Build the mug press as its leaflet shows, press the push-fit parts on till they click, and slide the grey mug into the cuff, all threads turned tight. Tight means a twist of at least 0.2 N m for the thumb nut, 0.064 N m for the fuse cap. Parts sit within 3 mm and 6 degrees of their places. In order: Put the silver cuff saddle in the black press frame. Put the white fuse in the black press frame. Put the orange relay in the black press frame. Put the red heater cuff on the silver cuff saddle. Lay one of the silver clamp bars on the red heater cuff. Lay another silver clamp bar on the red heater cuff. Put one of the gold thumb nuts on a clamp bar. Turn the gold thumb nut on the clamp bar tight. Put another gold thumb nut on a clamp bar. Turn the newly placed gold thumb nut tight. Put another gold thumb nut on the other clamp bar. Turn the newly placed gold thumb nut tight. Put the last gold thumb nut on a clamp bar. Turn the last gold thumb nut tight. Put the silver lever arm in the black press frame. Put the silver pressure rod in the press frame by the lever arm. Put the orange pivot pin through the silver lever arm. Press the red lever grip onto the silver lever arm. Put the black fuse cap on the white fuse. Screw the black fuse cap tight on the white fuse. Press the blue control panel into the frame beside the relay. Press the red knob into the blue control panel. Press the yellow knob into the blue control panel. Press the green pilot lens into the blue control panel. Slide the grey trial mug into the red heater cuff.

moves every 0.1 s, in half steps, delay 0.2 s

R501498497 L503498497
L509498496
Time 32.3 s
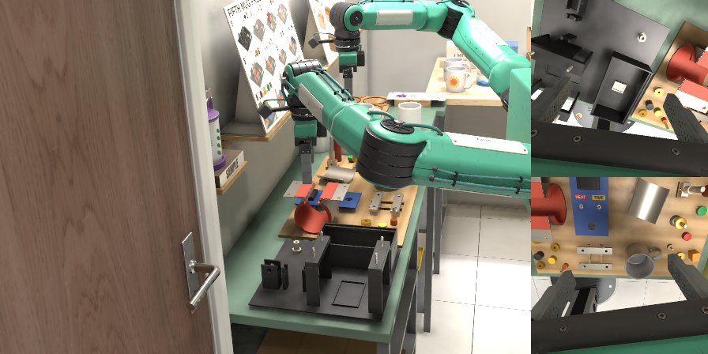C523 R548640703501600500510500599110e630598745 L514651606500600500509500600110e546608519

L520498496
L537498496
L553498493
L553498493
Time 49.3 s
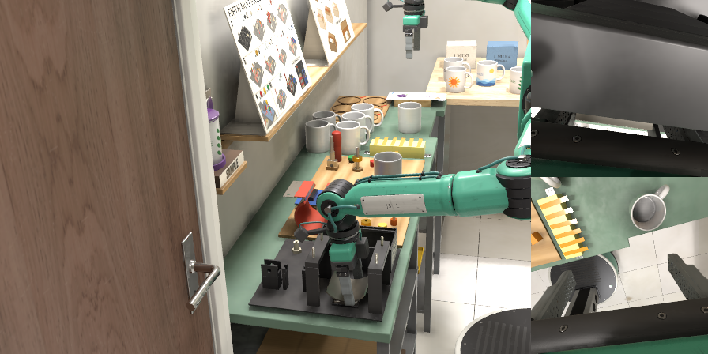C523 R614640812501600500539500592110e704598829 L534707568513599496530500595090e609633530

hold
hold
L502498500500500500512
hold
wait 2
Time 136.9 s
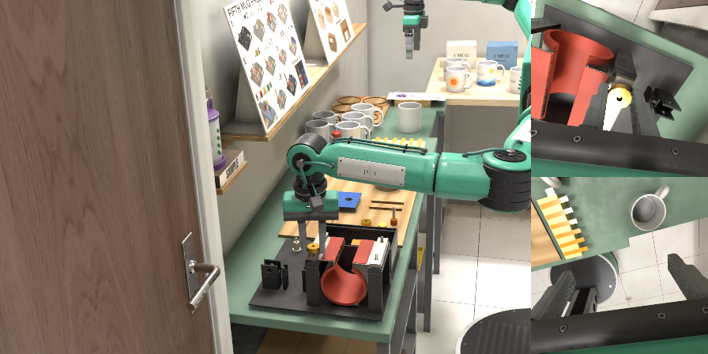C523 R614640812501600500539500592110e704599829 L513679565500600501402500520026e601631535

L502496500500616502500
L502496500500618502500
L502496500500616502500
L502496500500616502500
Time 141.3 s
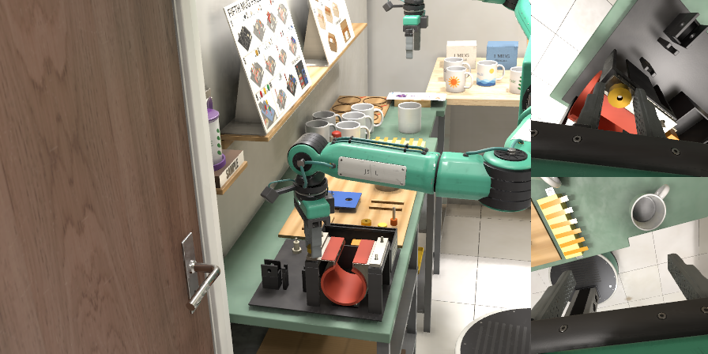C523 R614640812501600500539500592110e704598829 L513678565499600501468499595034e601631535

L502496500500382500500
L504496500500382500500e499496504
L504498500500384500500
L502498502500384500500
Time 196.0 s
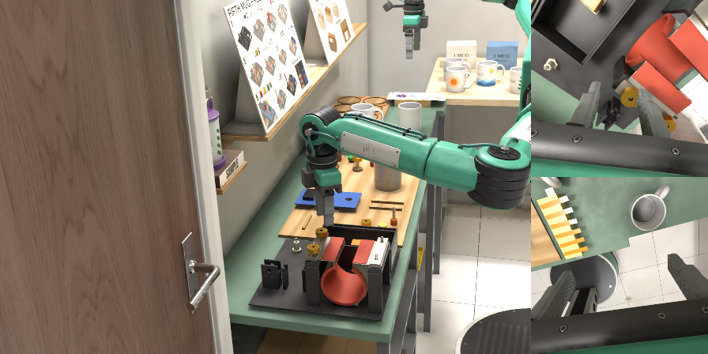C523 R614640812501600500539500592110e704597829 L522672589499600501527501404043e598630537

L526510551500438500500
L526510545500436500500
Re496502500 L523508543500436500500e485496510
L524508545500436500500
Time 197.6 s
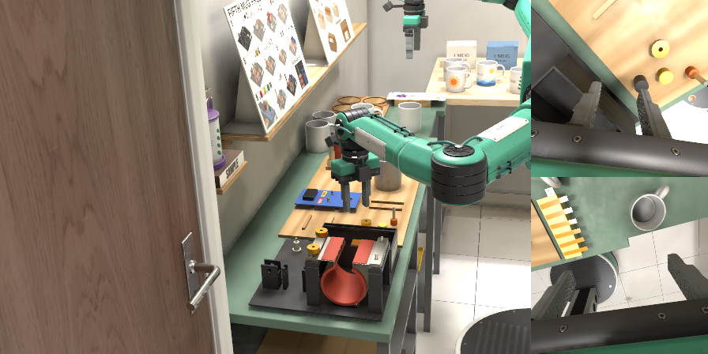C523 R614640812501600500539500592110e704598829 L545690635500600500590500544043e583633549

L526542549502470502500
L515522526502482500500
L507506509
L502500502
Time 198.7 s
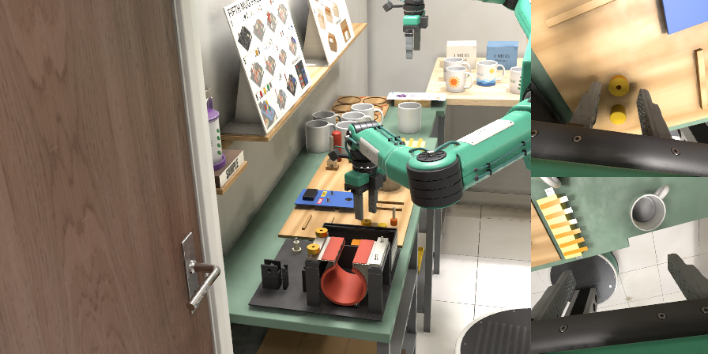C523 R614640813501600500539500592110e704598829 L551702649500600500573500568043e575640559

hold
hold
L502502500
L502508500
L502514498
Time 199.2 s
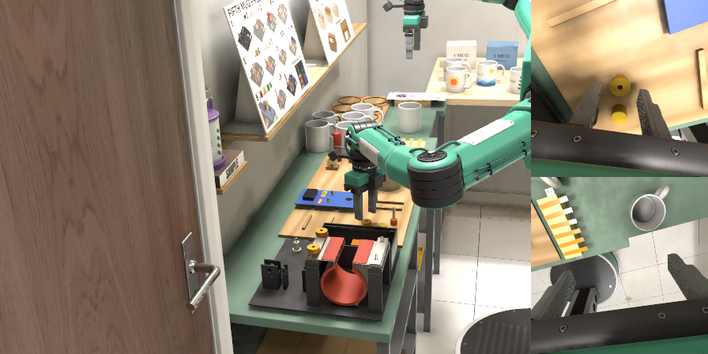C523 R614640813501600500539500592110e704598829 L551702649500600500573500568043e575639559

L502520498
L502522500
L502522500e497502504
L502516500
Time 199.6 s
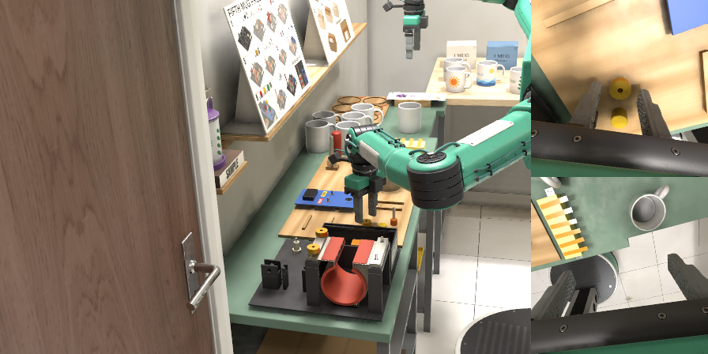C523 R614640813501600500539500592110e704598829 L551705649500600500573500568043e575641559

L502510498
hold
hold
hold
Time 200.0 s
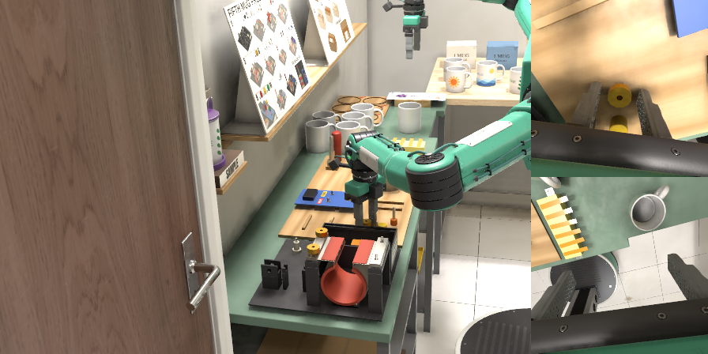C523 R614640813501600500539500592110e704598829 L551709649500600500573500568043e575641559

L502498500500500500460
L502498500500500500460
L502498500500500500460
L500498500500500500475
hold
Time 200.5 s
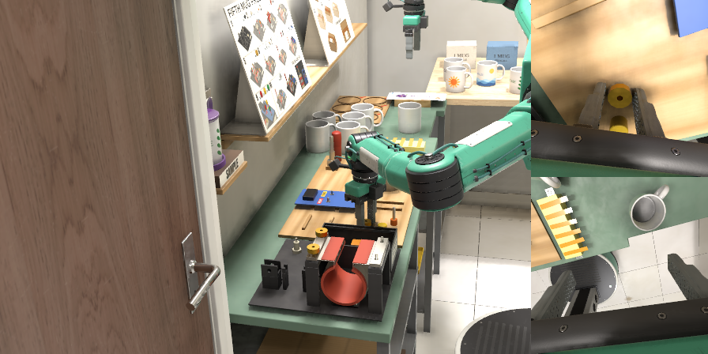C523 R614640813501600500539500592110e704598829 L551709649500600500573500568025e575641559

hold
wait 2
L502490498
L502478498
L502460500
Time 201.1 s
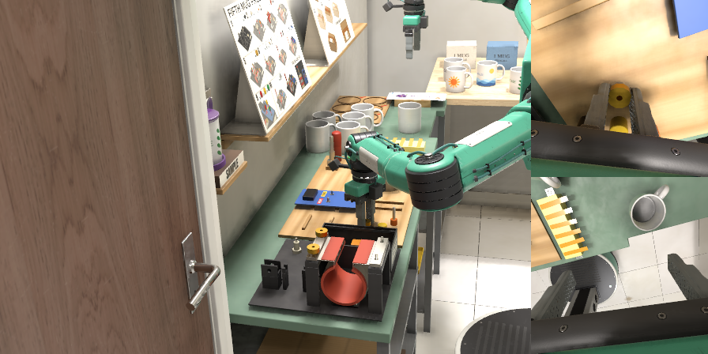C523 R614640813501600500539500592110e704598829 L551709649500600500573500568024e575641559

L502448500
L502452500
L502468498
L502484500
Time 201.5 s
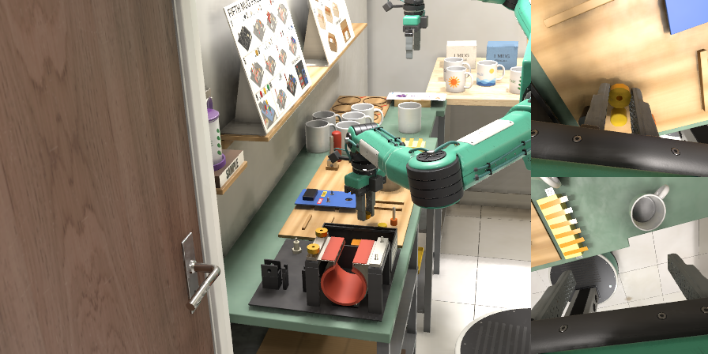C523 R614640812501600500539500592110e704598829 L551702649500600500573500568024e575639559

hold
hold
hold
L500490482500494502500
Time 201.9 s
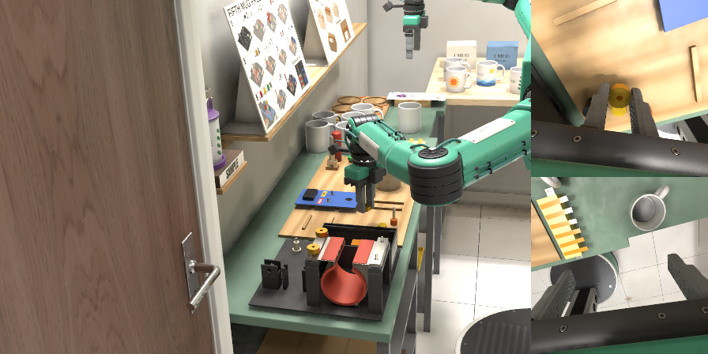C523 R614640813501600500539500592110e704598829 L551698649500600500573500568024e575638559

L499480460500486502500
L497462428500474500500
L494450404500464498500
L492442388500458500500
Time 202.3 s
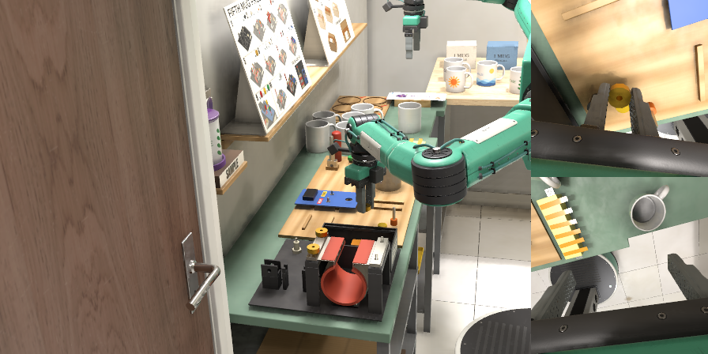C523 R614640813501600500539500592110e704598829 L551696645499600500570501571024e577637556

L494442382500456500500
L494446388500452500500
L495454396498448498500
L497466410498442498500
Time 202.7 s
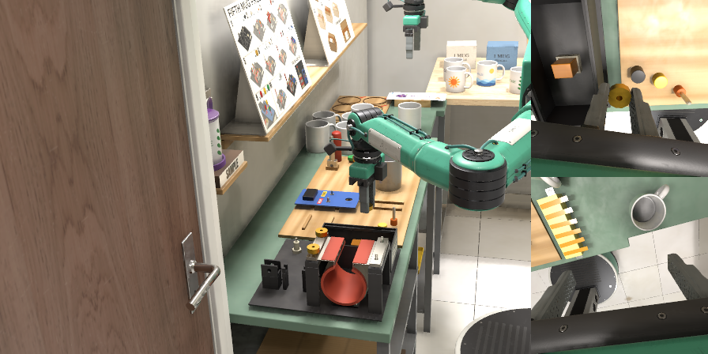C523 R614640812501600500539500592110e704598829 L549685623499600501547500588024e593633540

L496476420498438500500
L497484428498434500500
L495486430500434500500
L495486430500432500500
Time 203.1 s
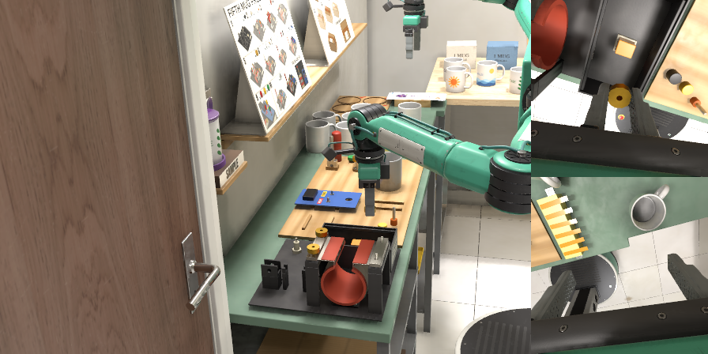C523 R614640812501600500539500592110e704598829 L548678604500600500508500600024e606631532

L497486430500432500500
L498486432498432500500
L498486432498432500500
L498486432500432500500
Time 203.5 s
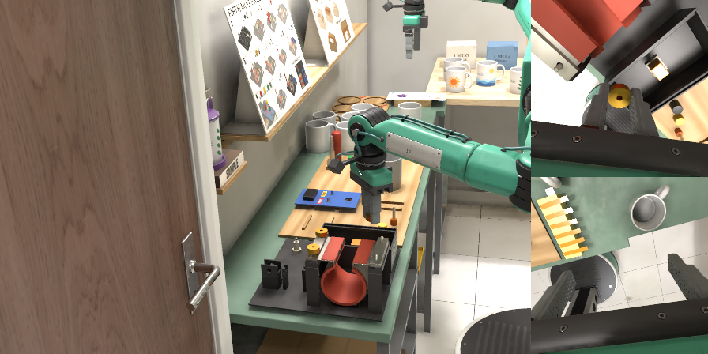C523 R614640812501600500539500592110e704598829 L547675589500600501460500592024e616630527

Re498498500 L497486428500434502500e535504488
L496486422500438502500e533508490
L496490414500442500500
L498500416498454500500
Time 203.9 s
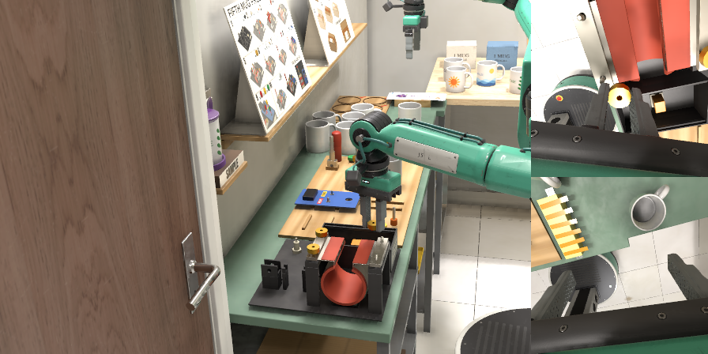C523 R614640812501600500539500592110e704598829 L546673575500600501422500562024e623630524

L497508426498468500500
L500510452498482500500
L501510476
L501506494
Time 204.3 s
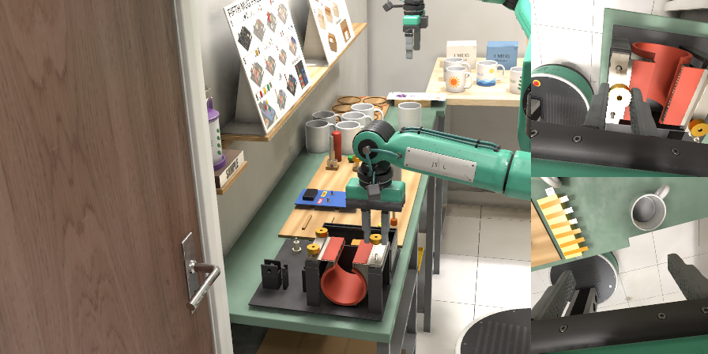C523 R614640812501600500539500592110e704598829 L545673558500600501405500533024e630630522

hold
hold
hold
hold
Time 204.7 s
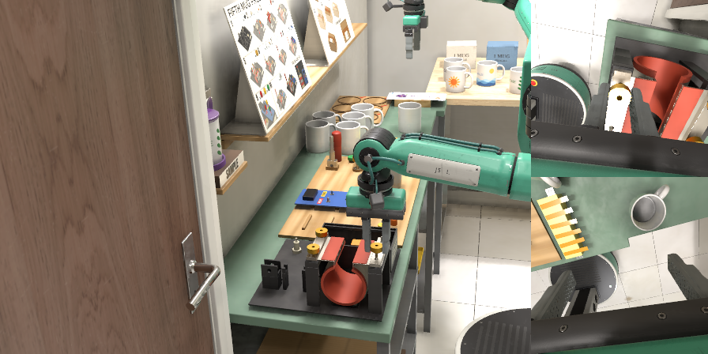C523 R614640812501600500539500592110e704598829 L544675555500600500404500530024e631630522

hold
hold
L502496504
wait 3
L502500498
L502502498502498502500
L502504498
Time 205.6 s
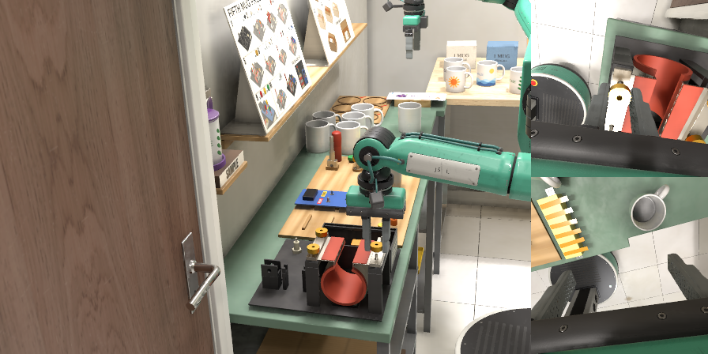C523 R614640812501600500539500592110e704598829 L544674555500600500405500530024e631630522

L502504500
L502504502
L502506502
L502510502
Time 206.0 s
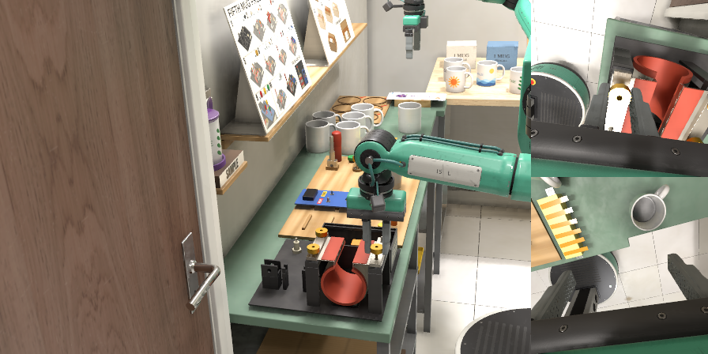C523 R614640812501600500539500592110e704598829 L544676555500600501404499529024e632630522

L502512500
L504508500
hold
hold
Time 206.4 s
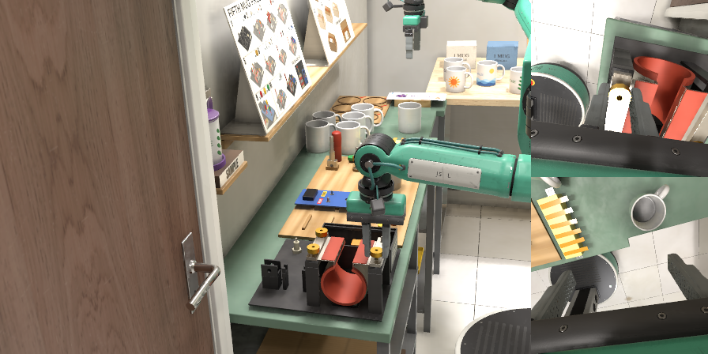C523 R614640812501600500539500592110e704598829 L544678555499600501404499529024e632630522

L504500501500544500500
L504500501500588500500
L504500501500608500500e494504501
L504500501500608500500
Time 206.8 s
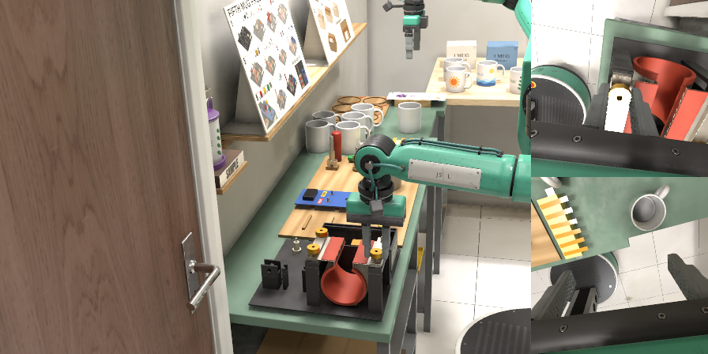C523 R614640812501600500539500592110e704598829 L544678555499600501408499539024e632630522

L504500501500608500500
L504500501500608500500
Re498500502 L504500501500610502500e498504500
L504500501502610502500
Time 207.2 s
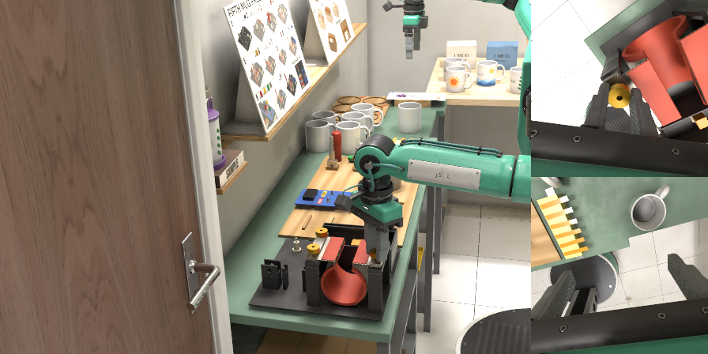C523 R614640812501600500539500592110e704598829 L544678555500600501460499592024e632630522

L504500501502610500500
L504500501500610500500
L504500501500608500500
L504500501502608500500e494506499
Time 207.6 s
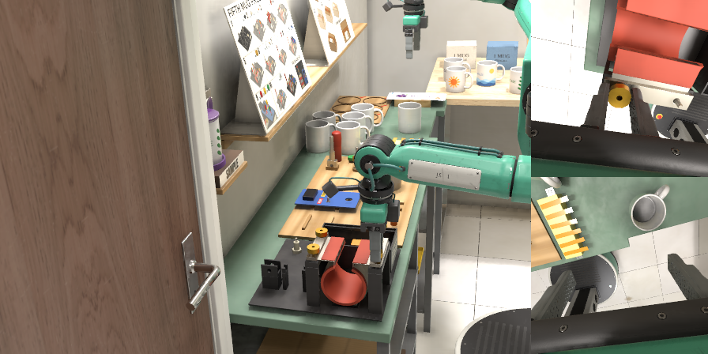C523 R614640812501600500539500592110e704598829 L544678555499600501536499593024e632630522

L504500501502610500500
L504500501500610500500
L504500501500610500500
L504500501502610500500
